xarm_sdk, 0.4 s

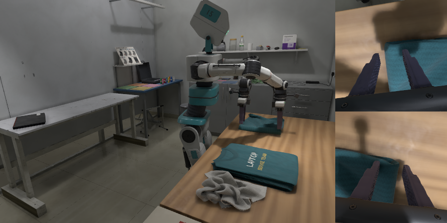R 540 -99 64, 7 -1 -100, -17 -98 0, 47. L 314 -59 64, 0 0 -100, 17 99 0, 46. Base. Camera 348 -1533 554, -35 89 -28, 93 35 -4
right.set_servo_cartesian([540.1, -99.1, 63.6, 179.9, -4.4, -10.0])
right.set_gripper_position(309)
left.set_servo_cartesian([313.6, -59.5, 64.3, -179.9, 0.2, 170.2])
left.set_gripper_position(304)
base.move(0.0, 0.0, 0.0)

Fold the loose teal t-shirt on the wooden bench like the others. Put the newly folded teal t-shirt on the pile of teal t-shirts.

right.set_servo_cartesian([536.7, -100.7, 40.0, 180.0, -0.6, -10.0])
left.set_servo_cartesian([313.0, -56.5, 38.9, -180.0, -0.4, 170.2])
